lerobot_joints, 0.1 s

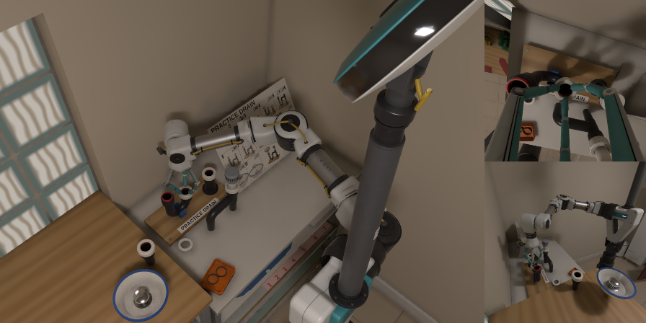R joints 102 19 -109 73 103 -77 155, 709 -96 135, 0 0 -100, -25 -97 0, 28, tips 0 -20 200, 17 10 199, -19 10 200. Torso joints 312. Base. Camera -141 495 1522, 44 -46 -77, -72 -69 0
{"j1.pos": 102.1, "j2.pos": 19.4, "j3.pos": -109.3, "j4.pos": 72.9, "j5.pos": 102.5, "j6.pos": -76.8, "j7.pos": 155.2, "grip.pos": 16, "thumb_x.pos": 0.0, "thumb_y.pos": -20.0, "thumb_z.pos": 199.8, "index_x.pos": 17.4, "index_y.pos": 10.0, "index_z.pos": 199.4, "middle_x.pos": -18.9, "middle_y.pos": 10.5, "middle_z.pos": 200.1, "t1.pos": 312.1, "forward.pos": 0.0, "left.pos": 0.0, "turn_left.pos": 0.0}

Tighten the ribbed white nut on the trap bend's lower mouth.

{"j1.pos": 102.4, "j2.pos": 19.4, "j3.pos": -108.8, "j4.pos": 73.0, "j5.pos": 102.7, "j6.pos": -77.4, "j7.pos": 154.7, "grip.pos": 17, "thumb_x.pos": 0.0, "thumb_y.pos": -19.8, "thumb_z.pos": 199.6, "index_x.pos": 17.3, "index_y.pos": 10.0, "index_z.pos": 199.4, "middle_x.pos": -19.6, "middle_y.pos": 11.1, "middle_z.pos": 200.6, "t1.pos": 312.2, "forward.pos": 0.1, "left.pos": 0.0, "turn_left.pos": 0.0}
